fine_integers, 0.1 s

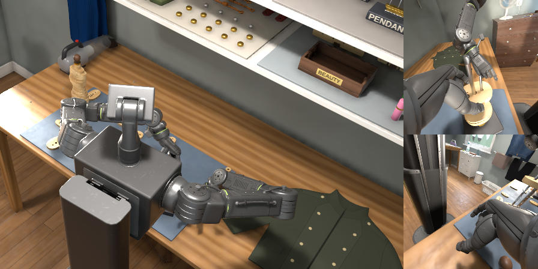R 273 -115 109, -41 -13 -90, -30 95 0, 43, tips 12 1 104, 13 77 105, 6 37 62, -8 34 55, -18 33 50. L 353 33 213, -49 -16 -86, -31 95 0, 32, tips 14 -8 105, 13 -67 105, 5 -38 53, -9 -36 47, -18 -35 43. Base. Camera -721 -552 1596, 66 29 -70, 50 -86 11
27325,-11518,10876,4065,-26706,909,4317,1226,113,10431,1282,7688,10532,554,3693,6182,-800,3403,5530,-1802,3311,5018,35301,3252,21335,4126,-25768,1086,3170,1378,-776,10460,1253,-6657,10518,516,-3755,5290,-854,-3621,4697,-1837,-3515,4250,0,0,0

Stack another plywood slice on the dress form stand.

27326,-11542,10872,4062,-26702,922,4302,1208,111,10432,1282,7693,10532,555,3698,6163,-800,3403,5534,-1794,3324,4951,35212,3250,16379,4148,-25806,1082,1642,1484,-2871,10160,1459,-4760,10125,516,-3757,5283,-906,-3567,4668,-1782,-3440,4328,-7,-2,0
